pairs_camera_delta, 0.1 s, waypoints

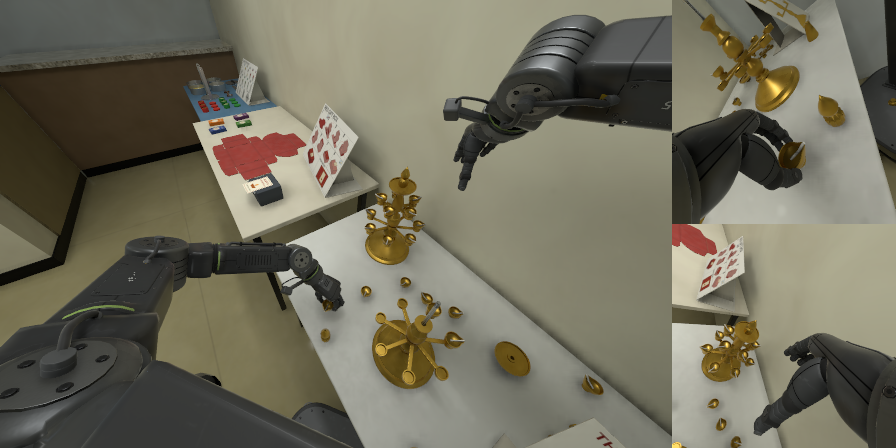R 238 -102 425, 0 70 72, 32 -68 66, 81, tips 13 -10 103, 18 89 104, 3 90 105, -11 90 102, -24 88 86. L -22 248 696, 0 69 72, -92 -28 27, 30, tips 12 -16 104, 21 -59 106, 6 -58 105, -9 -34 51, -17 -33 47. Base. Camera 1440, 0 -70 -72

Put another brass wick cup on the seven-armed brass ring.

R: position x=-1 y=+0 z=+0 rotation rx=+0.1 ry=+0.0 rz=+0.0 | L: position x=+18 y=-15 z=-54 rotation rx=-0.2 ry=-0.2 rz=-0.3 grip=-14 thumb thumb_x=+1 thumb_y=-10 thumb_z=-2 index index_x=-1 index_y=+7 index_z=-1 middle middle_x=+0 middle_y=+4 middle_z=-1 ring ring_x=+0 ring_y=+0 ring_z=-2 little little_x=+0 little_y=+0 little_z=-2 | base forward=+0 left=+0 turn_left=+0.1
